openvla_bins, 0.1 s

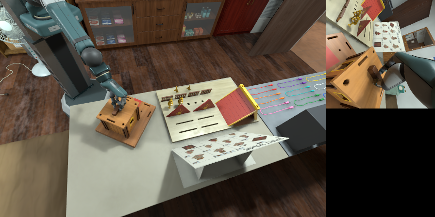R -210 -5 693, -18 82 55, 93 32 -17, 5, tips 15 31 124, 16 58 126, 6 45 63. Base. Camera 1588, 8 -54 -84

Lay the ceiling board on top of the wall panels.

128 129 130 128 128 128 0 128 128 128 128 128 128 128 128 128 128 128 128
